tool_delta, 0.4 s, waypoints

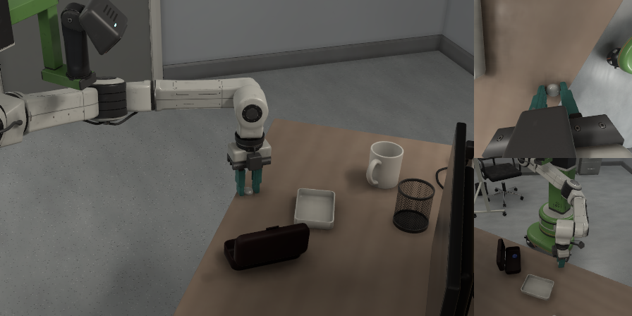R 47 991 1476, 0 100 0, -95 0 -32, 29. Camera 1765, 1 52 85, 100 -2 0

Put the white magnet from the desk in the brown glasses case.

R500500494500500500471
